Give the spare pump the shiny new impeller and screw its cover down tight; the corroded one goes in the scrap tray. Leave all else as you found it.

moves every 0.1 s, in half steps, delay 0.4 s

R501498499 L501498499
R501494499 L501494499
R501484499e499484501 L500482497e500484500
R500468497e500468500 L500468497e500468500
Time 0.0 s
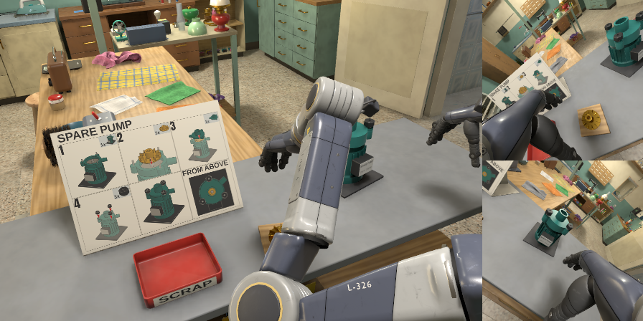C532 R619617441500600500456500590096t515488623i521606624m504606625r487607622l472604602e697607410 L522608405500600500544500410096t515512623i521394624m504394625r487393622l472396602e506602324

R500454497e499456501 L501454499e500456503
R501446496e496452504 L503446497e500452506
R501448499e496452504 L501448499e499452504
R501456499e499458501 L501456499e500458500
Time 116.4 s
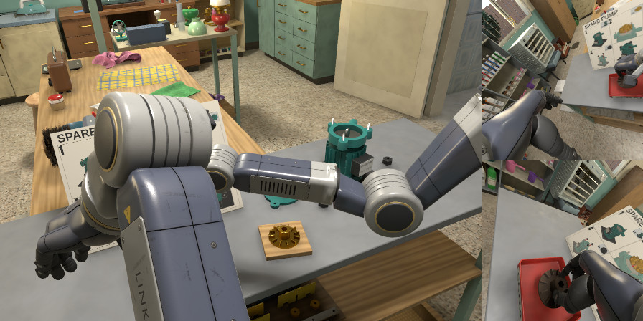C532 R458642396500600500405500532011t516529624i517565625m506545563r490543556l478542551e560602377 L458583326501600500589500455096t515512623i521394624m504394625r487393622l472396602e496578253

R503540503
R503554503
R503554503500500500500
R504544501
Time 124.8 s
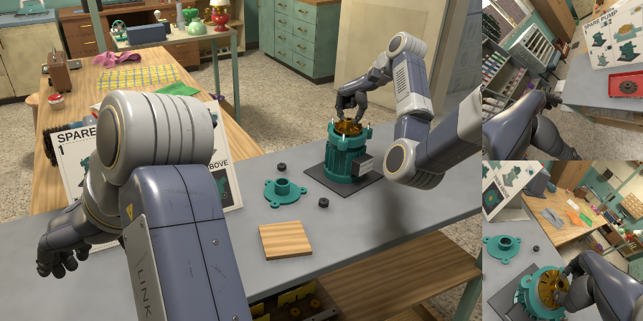C532 R571618488500600499424500566011t515529624i515565625m507545563r490543556l478542551e583605409 L459583326500600500589500455096t515512623i521394624m504394625r487393622l472396602e496578253

R501508499
R501508499
R501508499
R501508499
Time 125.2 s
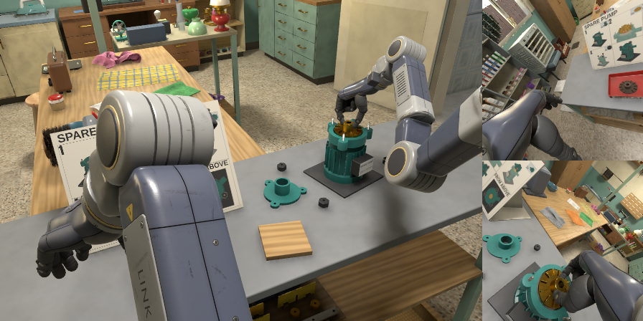C532 R571621488500600499424500566011t515529624i515565625m507545563r490543556l478542551e583606408 L459583326500600500589500455096t515512623i521394624m504394625r487393622l472396602e496578253

R501508499
R501508499500498500500t501515495i503484495
Rt500505499i501495499
R501500499500496500500t500499500i500501500
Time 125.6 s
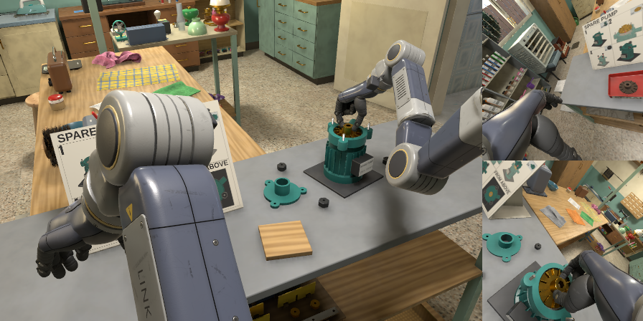C532 R571623488500600499424500566011t515529624i515565625m507545563r490543556l478542551e584607407 L459583326500600500589500455096t515512623i521394624m504394625r487393622l472396602e496578253

Rt500498500i500502500
Rt500497500i500503500
Rt500496500i500504500
Rt500493500i500507500m500499505r500498503l501498502
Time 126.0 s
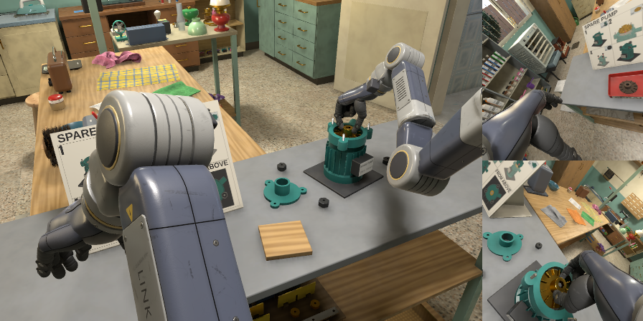C532 R571624488500600499423500564012t515528624i515566625m507545563r490543556l478542551e584607407 L459583326500600500589500455096t515512623i521394624m504394625r487393622l472396602e496578253

Ri499505500m500498507r500497504l500499503
Ri500503500m500498507r500498505l501498506
R501500496m499500506l500499505
Rm499500505r500500505l500499502
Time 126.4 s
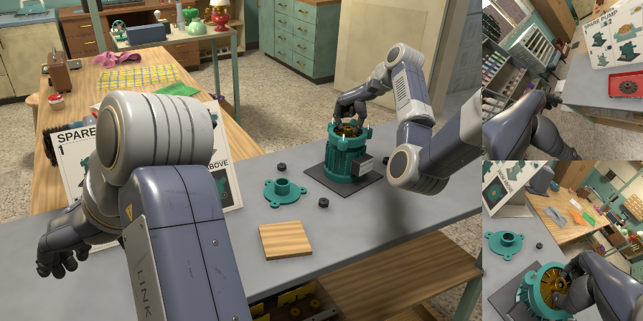C532 R571625488500600499423500564019t515523624i515571625m507545564r490543557l478542551e584607407 L459583326500600500589499455096t515512623i521394624m504394625r487393622l472396602e496578253

R500498497r500500504l500500502
Rm500500502r500500504
hold
Rl501500501
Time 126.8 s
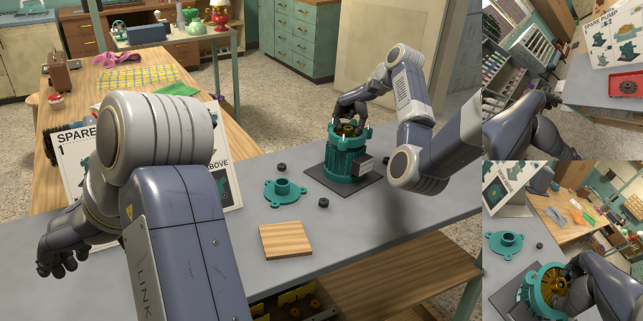C532 R571625488500600499423500564024t514519624i515574625m506544572r490540562l478539557e584607407 L459583326500600500589500455096t515512623i521394624m504394625r487393622l472396602e496578253

R500488497
R496470496500502500500l500500501
R474458486500508500500t501492500i500508500
R441460472500516500500
R419482461500522500500e469510457
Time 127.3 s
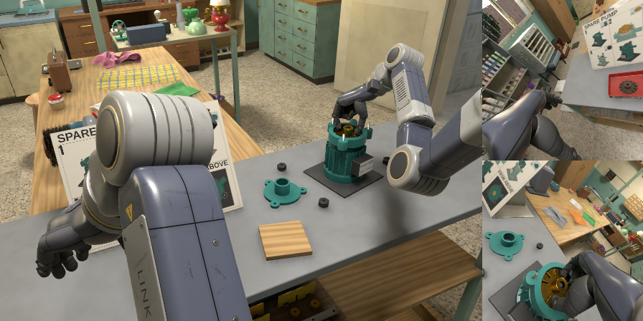C532 R570624488500600499423500564024t515519624i515574625m506543574r490540566l479539558e584607407 L459583326500600500589500455096t515512623i521394624m504394625r487393622l472396602e496578253

R411516459500524500500t500497500i500503500
R416546461500524500500
R424564463500522500500
R430572466500520500500
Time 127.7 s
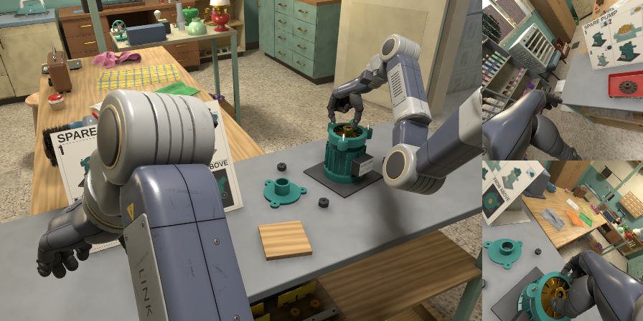C532 R562617484500600499429500570034t515513624i515581625m506543574r490540566l478540559e579607403 L459583326500600500589500455096t515512623i521394624m504394625r487393622l472396602e496578253

R430574469501520501500
R430572469501520501500
R431572468500518500500
R440562470500516500500
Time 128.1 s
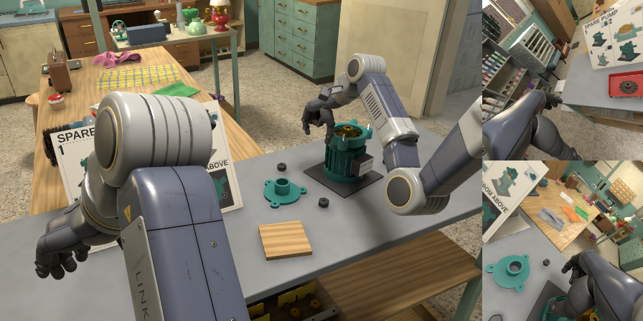C532 R543628476500600499442501581037t515511624i515582625m506544574r490540566l478540559e580612390 L459583326500600500589499455096t515512623i521394624m504394625r487393622l472396602e496578253

R454546478501514501500
R473528488
R491512495
hold
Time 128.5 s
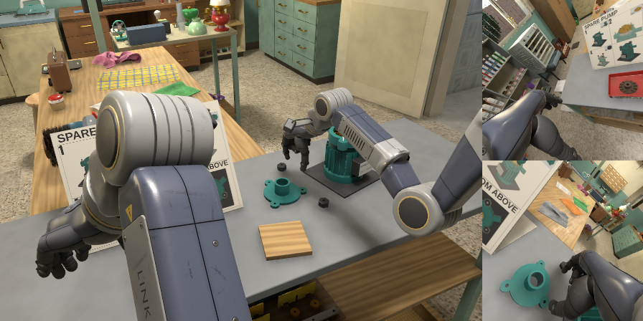C532 R528644469501600499454501589037t515511624i515582625m506544574r490540566l478540559e581614384 L459583326500600500589500455096t515512623i521394624m504394625r487393622l472396602e496578253

hold
hold
R502514504500502500500
R502528507500504500500t500505500i500496500
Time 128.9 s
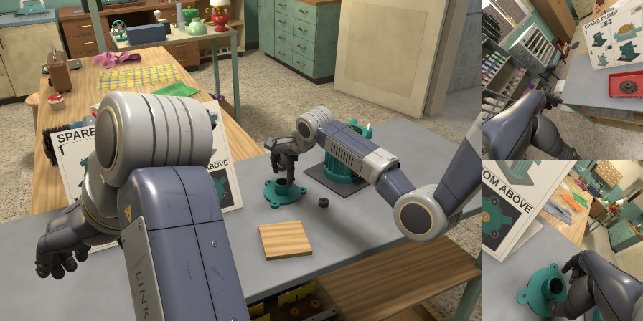C532 R523649467500600500458500591037t515511624i515582625m506544574r490540566l478540559e581614383 L459583326500600500589500455096t515512623i521394624m504394625r487393622l472396602e496578253

R502530504t500513500i500488500
R503526500i500488500
Rt500503500i500497500
R503504500t501510498i501492498m500500498r500500498l501500499
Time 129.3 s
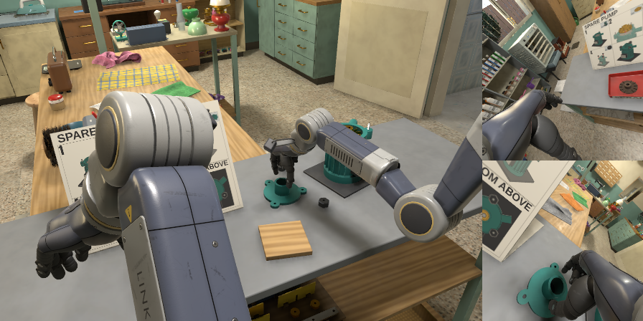C532 R523651468500600500459500591036t515511624i515582625m506544574r490540566l478540559e581614383 L459583326500600500589500455096t515512623i521394624m504394625r487393622l472396602e496578253

Rt501519495i502482495m500500497r500500497l501500497
Rt502524494i503477494
Rm500500497r500500497
Rt502526493i503476493m500500497r500500497l501500498
